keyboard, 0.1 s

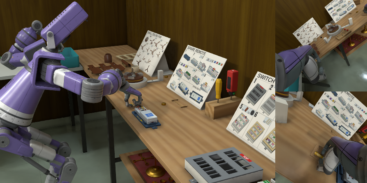R -41 696 1698, 0 100 0, 92 0 39, 7, tips 17 31 107, 18 63 108, 6 43 74, -10 40 66. L -568 493 2209, 0 100 0, -96 0 -28, 8, tips 18 -30 106, 18 -64 108, 6 -43 74, -10 -41 66. Base. Camera 696, -1 34 94, 100 3 0

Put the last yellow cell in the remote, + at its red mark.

-
